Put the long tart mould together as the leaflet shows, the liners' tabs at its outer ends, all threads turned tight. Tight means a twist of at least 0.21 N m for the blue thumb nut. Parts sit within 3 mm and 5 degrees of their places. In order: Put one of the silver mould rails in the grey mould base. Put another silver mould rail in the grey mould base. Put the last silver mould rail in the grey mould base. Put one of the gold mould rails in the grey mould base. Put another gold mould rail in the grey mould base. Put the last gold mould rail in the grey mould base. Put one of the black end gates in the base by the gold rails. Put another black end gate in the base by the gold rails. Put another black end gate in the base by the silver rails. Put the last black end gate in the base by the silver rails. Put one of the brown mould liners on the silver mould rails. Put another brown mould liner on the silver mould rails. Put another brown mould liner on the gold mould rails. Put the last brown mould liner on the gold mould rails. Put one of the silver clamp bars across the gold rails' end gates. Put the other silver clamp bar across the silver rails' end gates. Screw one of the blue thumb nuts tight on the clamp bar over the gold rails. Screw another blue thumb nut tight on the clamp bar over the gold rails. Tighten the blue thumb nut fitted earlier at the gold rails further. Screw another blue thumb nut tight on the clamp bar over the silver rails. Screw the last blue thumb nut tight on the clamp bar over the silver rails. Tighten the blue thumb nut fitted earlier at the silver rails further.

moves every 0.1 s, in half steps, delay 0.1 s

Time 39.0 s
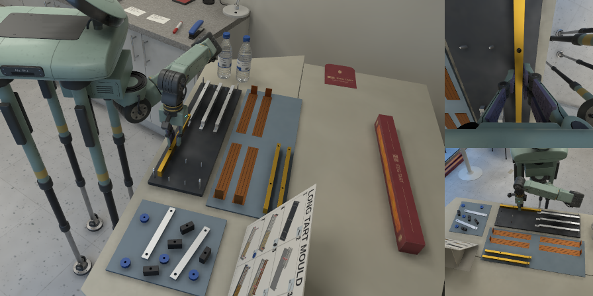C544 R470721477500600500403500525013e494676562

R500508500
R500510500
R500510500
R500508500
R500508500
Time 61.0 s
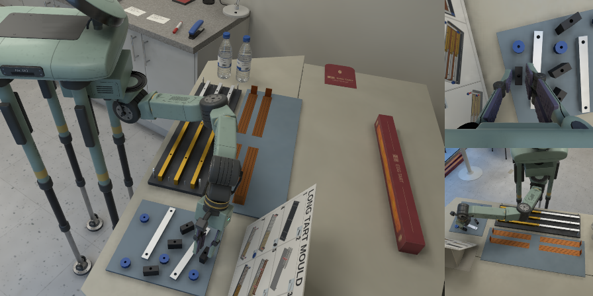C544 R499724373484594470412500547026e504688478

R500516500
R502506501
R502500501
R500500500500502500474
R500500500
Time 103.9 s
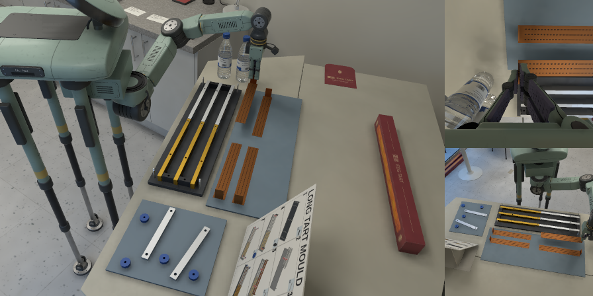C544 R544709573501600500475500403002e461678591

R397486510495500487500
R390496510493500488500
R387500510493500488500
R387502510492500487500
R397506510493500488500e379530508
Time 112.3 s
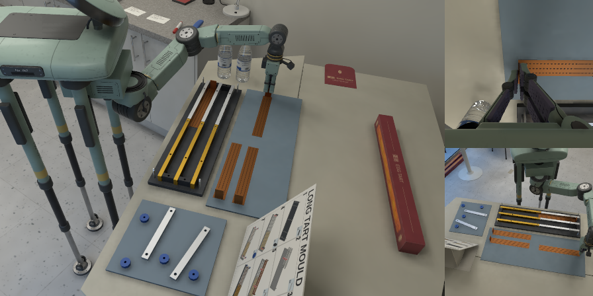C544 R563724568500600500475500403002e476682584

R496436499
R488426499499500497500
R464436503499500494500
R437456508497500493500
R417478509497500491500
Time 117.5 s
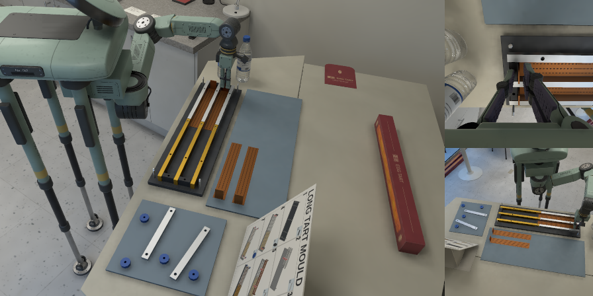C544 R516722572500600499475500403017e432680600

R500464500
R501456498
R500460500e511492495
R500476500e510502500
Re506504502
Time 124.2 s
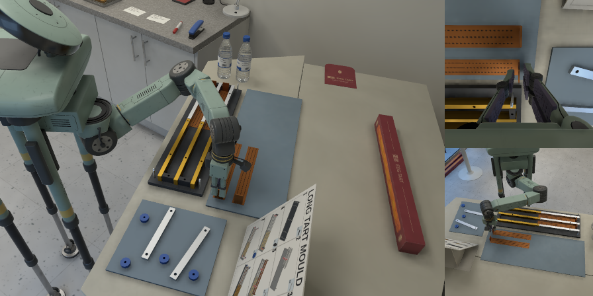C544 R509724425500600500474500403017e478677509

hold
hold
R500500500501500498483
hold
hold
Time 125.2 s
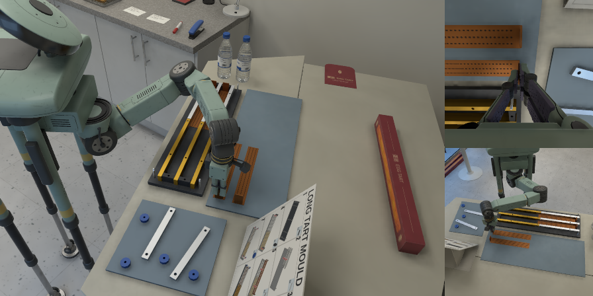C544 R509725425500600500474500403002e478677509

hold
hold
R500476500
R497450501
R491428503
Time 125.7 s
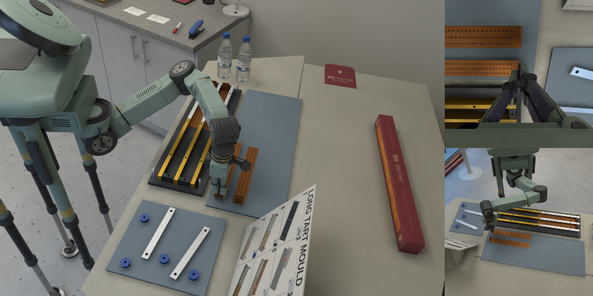C544 R509721425500600500474500403002e478677509

R480422508499500497500
R454440522498500492500
R424468533498500489500e471498550
R407488541498500489500e477522559
R402498542498498489500e469518561
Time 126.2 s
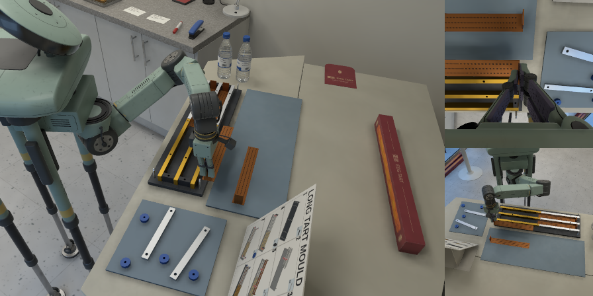C544 R497707431507600498474500403002e471670514

R398502544499500487500e457504560
R399502545499500487500e452500557
R404504542498500489500e454502551
R419512534498500492500e463508540
R446526524501500496500
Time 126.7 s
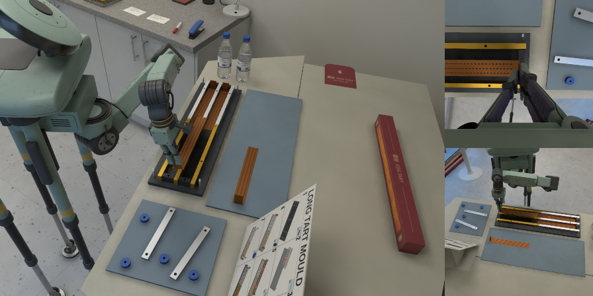C544 R471707442520598495475501403002e460673530

R475536512501500498500
R493526503
hold
R498502499
hold
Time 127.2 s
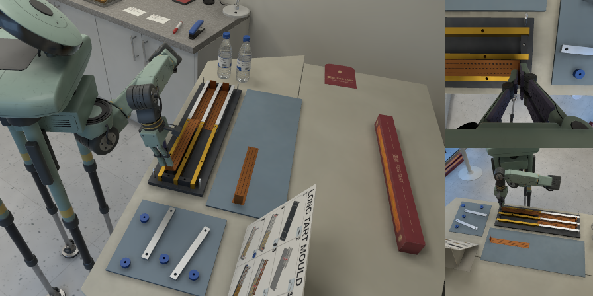C544 R466713444522597496475501403002e457675534

hold
R500504500
R499508502498500499500
R499510502
R502510501
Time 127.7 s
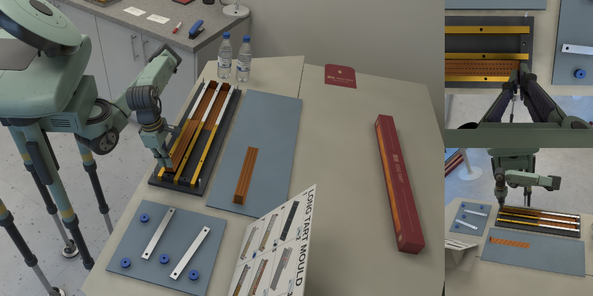C544 R466714444522597495475501403002e457676535

R503510499
R500508500
R497506501
R494502501502500501500
R500502500503500507500
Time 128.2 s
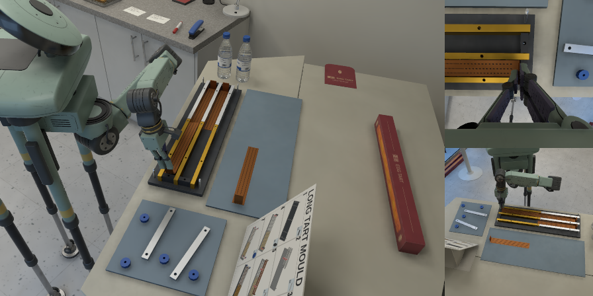C544 R466716444522597495475500403002e457677535

R506502499504500515500
R508504498505498521500
R507504497505498521500
R507504497505498518500
R508504498505500518500
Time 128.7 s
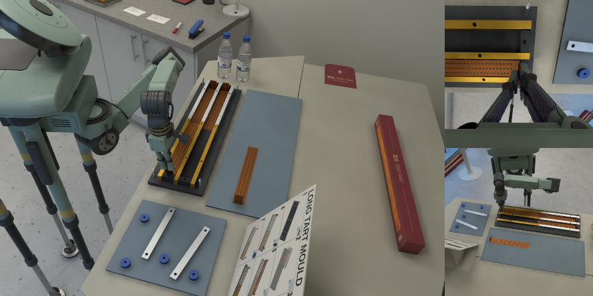C544 R467717444507600499475501403002e460677533

R506506499504500512500
R503508499
R500508500
R500510500498500499500
R500512500
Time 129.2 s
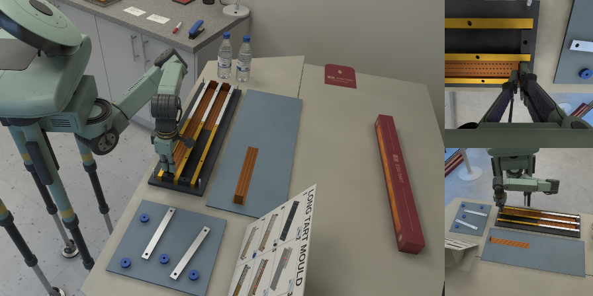C544 R468719444500600500475501403002e463678531

R500512500
R500510500
R502510501
R502508501
hold
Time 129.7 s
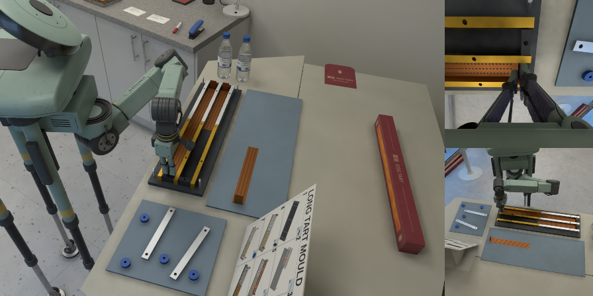C544 R468722444500600500475500403002e463680532

hold
R500502500500500500511
hold
hold
hold
hold
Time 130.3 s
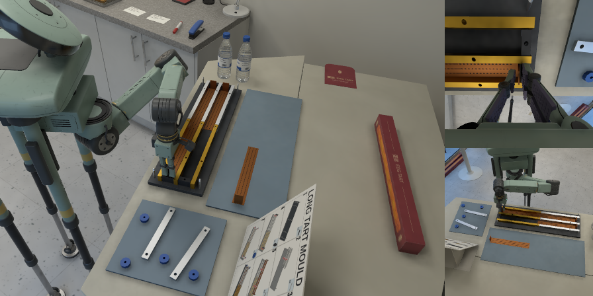C544 R468723444500600500475500403016e463680532

hold
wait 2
R500478500e503498495
R507458497
R533456486
R564468473
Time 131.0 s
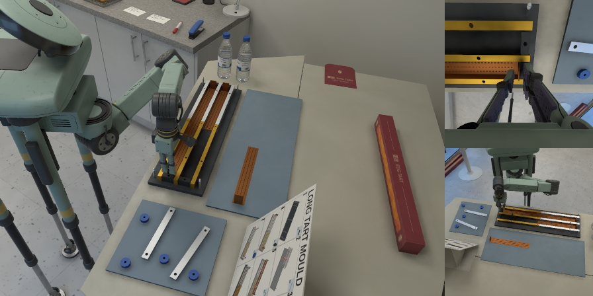C544 R469717443500600500475500403017e463679531

R585486463
R600496459
R606500458
R607502456
R604502457
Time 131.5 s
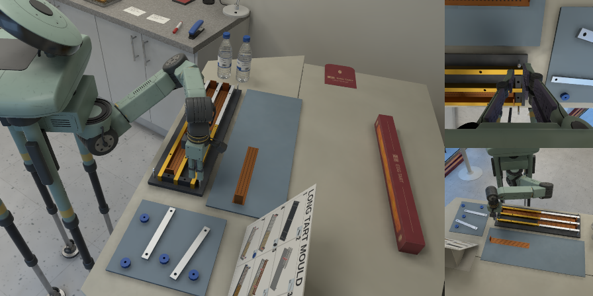C544 R494714433499600500475500403017e472676519

R607500456e541510436
R603500458
R596504461
R573510470
R547514481
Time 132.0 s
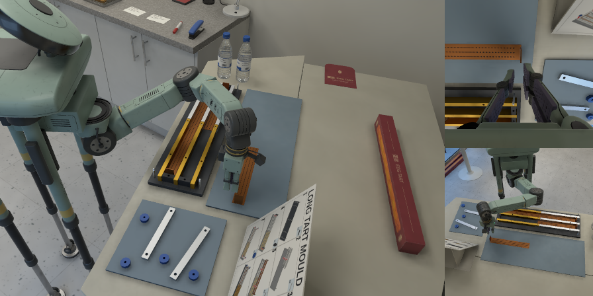C544 R520714422499600500475500403017e482678502

R523510491
hold
R501502498
hold
R500500500
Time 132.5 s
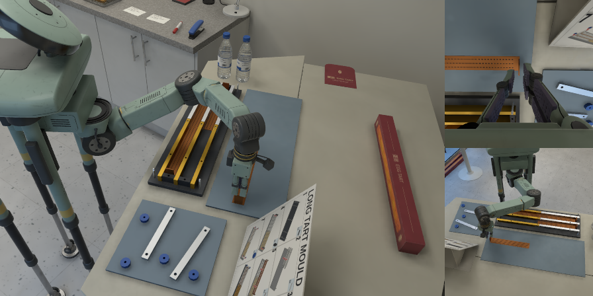C544 R524716421500600500475500403017e484679497

hold
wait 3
R500510500
R500524500
R502532501
R500532500
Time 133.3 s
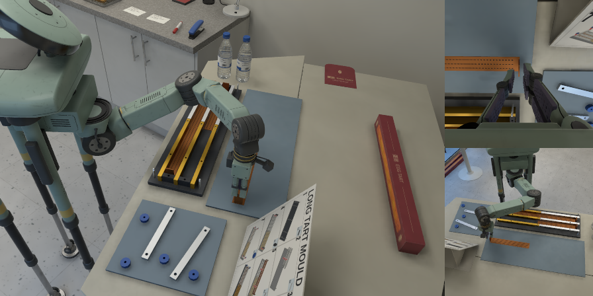C544 R524718421500600500475500403017e484680498

R500526500
R500518500
R500510500
hold
hold
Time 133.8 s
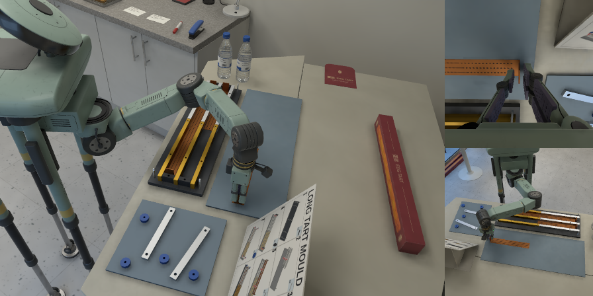C544 R524724421500600500475500403017e484683499

R500500500500500500483
hold
hold
hold
hold
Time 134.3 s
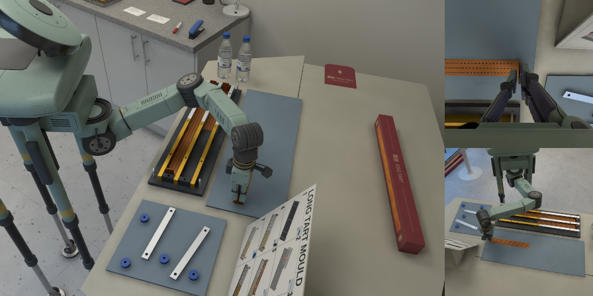C544 R524724421500600500475500403003e484683499

hold
hold
hold
hold
hold
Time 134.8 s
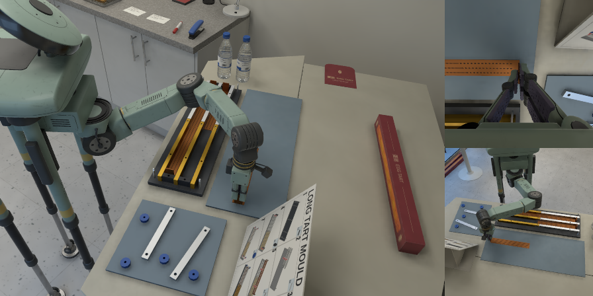C544 R524724421500600500475500403002e484683500

R500480500
R500458500
R494436501
R489426505
R467436514501500496500
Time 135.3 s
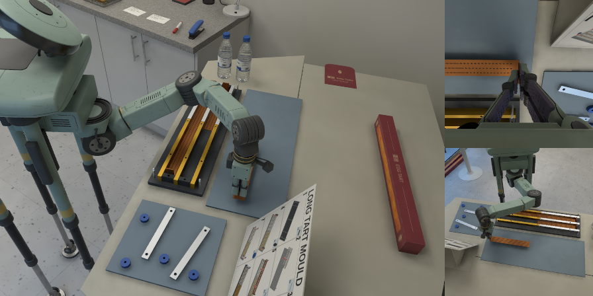C544 R524717421500600500475500403002e483679498

R443456527498500492500
R423478535498500489500
R415492539500500490500e463494569
R410500541500500490500
R407502541498500489500
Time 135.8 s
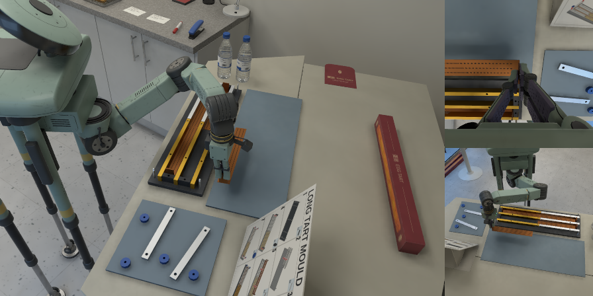C544 R509706428509600498475500403002e475673510

R408500539498500489500
R408502539498500489500
R418508536500500490500
R431516531500500493500
R459528518e492518523
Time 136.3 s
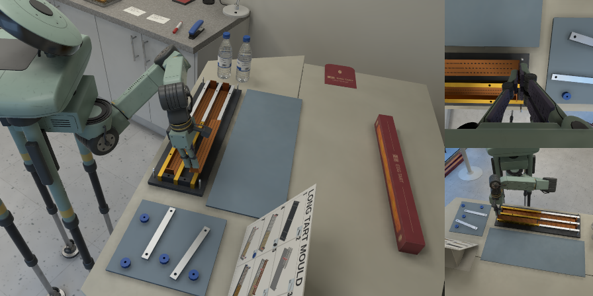C544 R485707438521598496475501403002e463672527

R483534508e503520514
R496526502
R500508500500500500500
hold
R500500500
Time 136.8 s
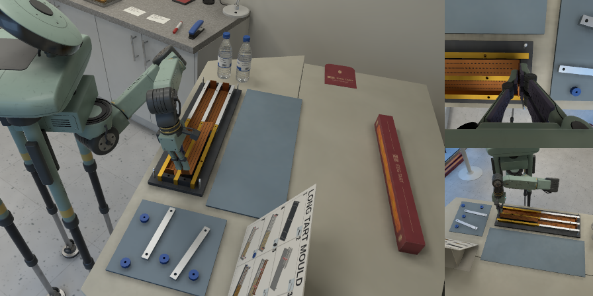C544 R479713441522598496475501403002e461675531

hold
hold
R500500500
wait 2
R500504500
R500508500
R500510500498502499500
R500508500
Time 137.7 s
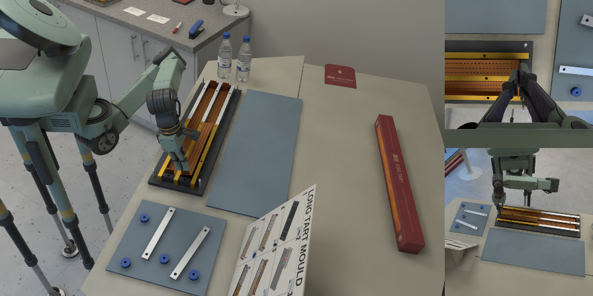C544 R479714441522597496475501403002e461676531

R500508500
R500510500
R499508502
R496504502
R497500501502498504500
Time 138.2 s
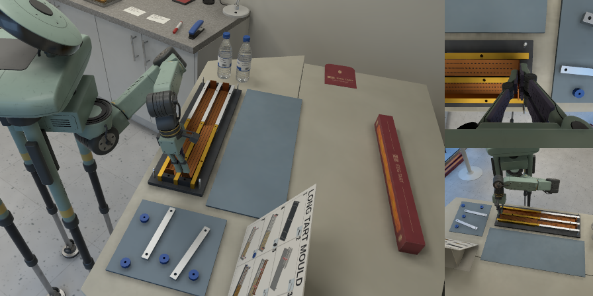C544 R479716441522597494474500403002e461677532

R503502499504498512500
R507504497505500518500
R508504498507500519500
R508502498507500519500
R508502498507500519500
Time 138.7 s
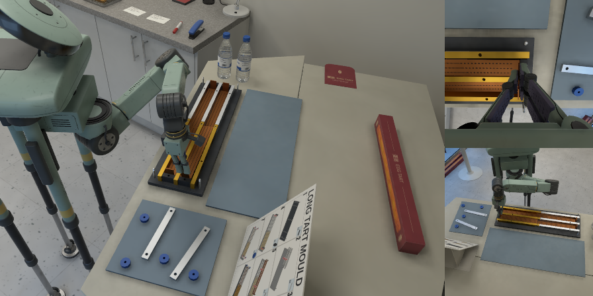C544 R480717440511599498475500403002e464678529

R507506497504500515500
R504508498
R500508500
R500510500
R502512501500500500500
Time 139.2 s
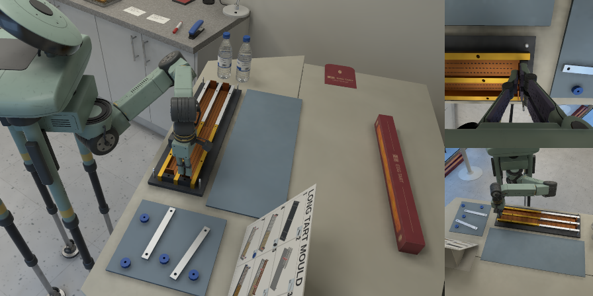C544 R481719440501600501475501403002e467678527

R500512500
R500510500
R500510500
R500510500
hold
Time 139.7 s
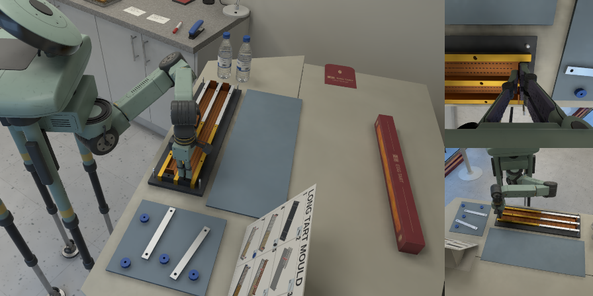C544 R481722440501600500475501403002e467680527

hold
R500502500499500502511
hold
hold
hold
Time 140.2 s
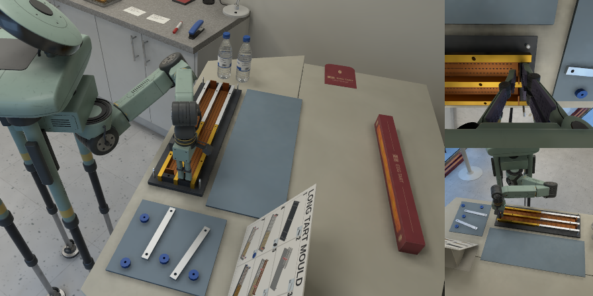C544 R482723440500600500475500403015e467680527

hold
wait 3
R501480498
R502462494500496500513
R504460469500482500500
R507470440500464500500e519458443
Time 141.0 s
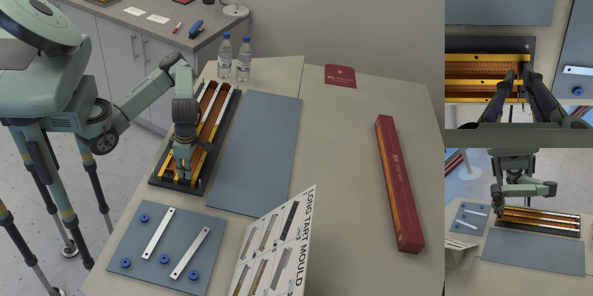C544 R482718440500600500476500403017e467678526

R512484411501448498500e544476416
R514496394500438500500e561498399
R516500380498430499500e556498388
R516500376498426499500e549502381
R513500376498426499500e541510378
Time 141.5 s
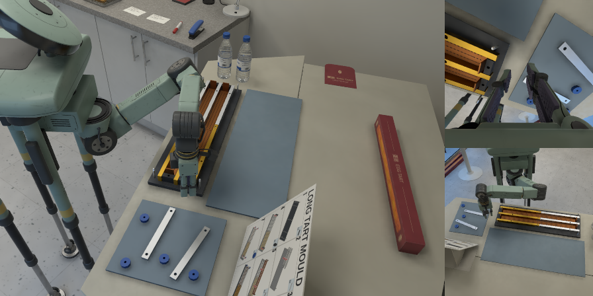C544 R485714416500600500524500403030e478673504

R515502377498428499500e525498381
R515502382498430499500e508488387
R514504394498436499500e508506395
R510522413498448499500e510520417
R510540439498464499500e507520447
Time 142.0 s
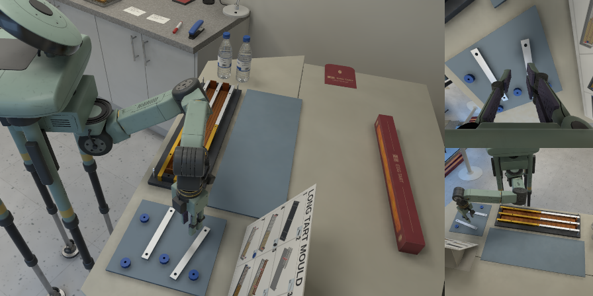C544 R488714384499600501578501437030e484673472

R507548468498480499500
R502548489
R500530500
hold
R500500500
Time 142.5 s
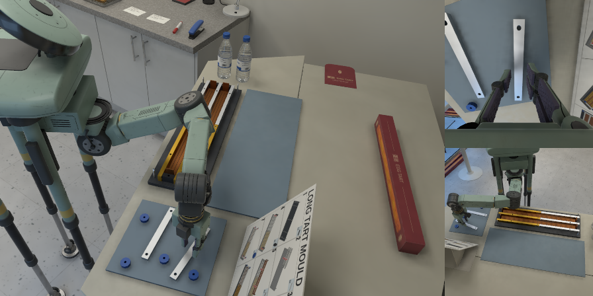C544 R490725376499600500588501452030e486677465

hold
R500504500
R499516502
R499528502
R500530500
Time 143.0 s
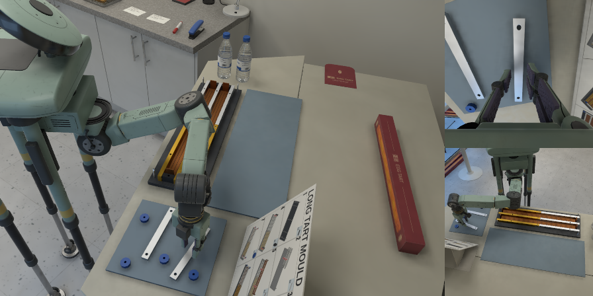C544 R489726376500600500587500452030e486678465

R500526500
R500516500
hold
hold
R500498500500500500470
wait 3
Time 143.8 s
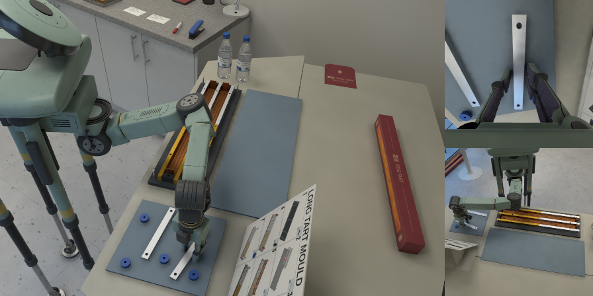C544 R489731376500600500588500452030e487680466

hold
hold
hold
hold
hold
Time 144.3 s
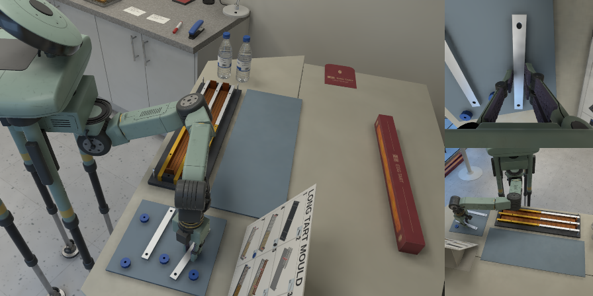C544 R489731376500600500587500451020e487680466

hold
hold
hold
R500480500
R499456502
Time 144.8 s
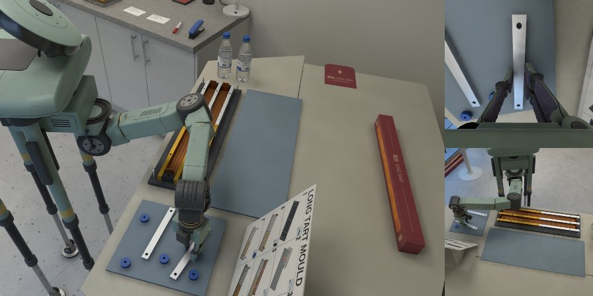C544 R489731376500600500587500451019e487680466

R498430506500504500500
R495422518501512498500
R488438543500528500500e495484535
R482462573500544500500e502500564
R477484598500558500500e505514593
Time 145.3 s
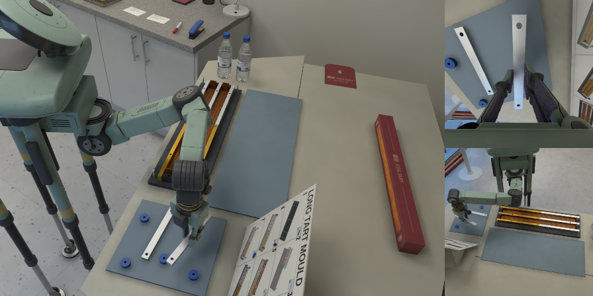C544 R488716380500600500582500443019e485674469

R473496612502566501500e504526602
R469500621502572501500e500538607
R470500622502572501500e493540606
R471500625502576501500e473520615
R470498620503572502500e455500617
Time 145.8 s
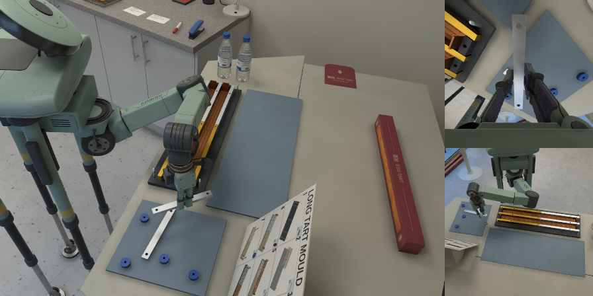C544 R481714410501600499535499406019e485681496

R471500611503566502500e445494610
R477500595502558501500e447500592
R483508568502542501500e457502567
R489514541502526501500e467496545
R495510518e480494525
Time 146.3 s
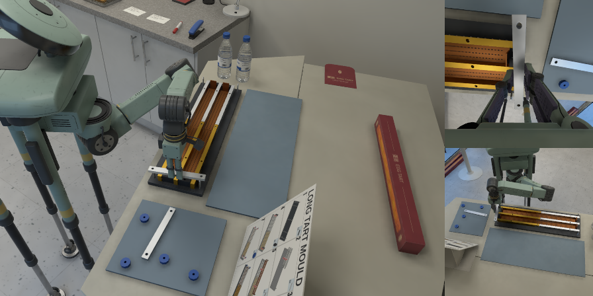C544 R474715436500600499480500402019e472682522

R498502506e493496507
hold
hold
hold
R500500500500502500500
R501504498
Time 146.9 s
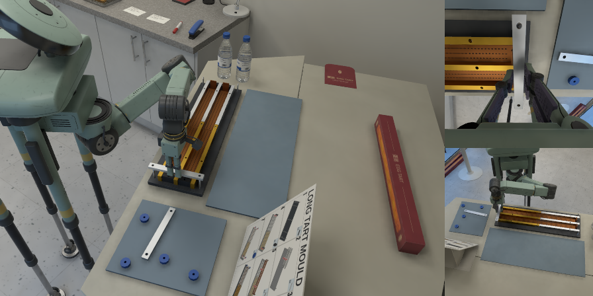C544 R474716439500600500475500403019e470681525

R501508498
R500508500
R500508500
R500510500
R500510500
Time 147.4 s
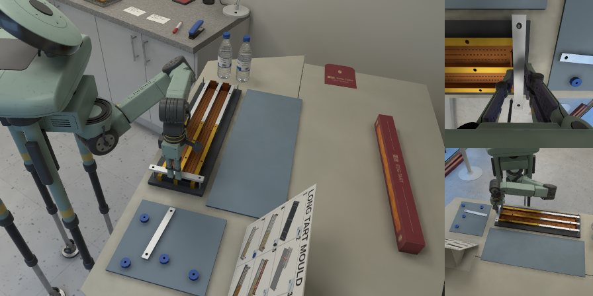C544 R474719438500600500475500403019e470682525

R502508501
R500508500
R500510500
R500510500
R499508502
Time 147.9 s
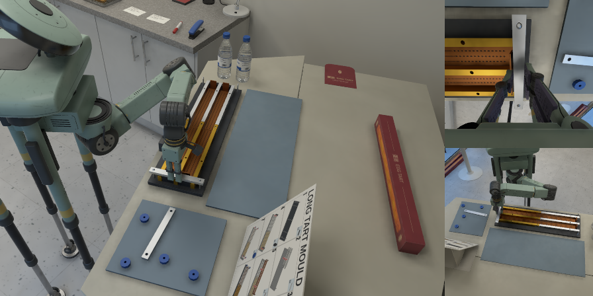C544 R474722438500600500475500403019e470684526

hold
R500500500
hold
hold
R500502500500500500510
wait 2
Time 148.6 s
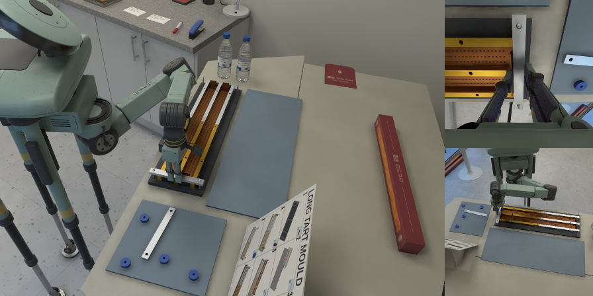C544 R474723439500600500475500403022e470684526

hold
hold
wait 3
R500480500
R499462494500504500500
R495460472500526500500
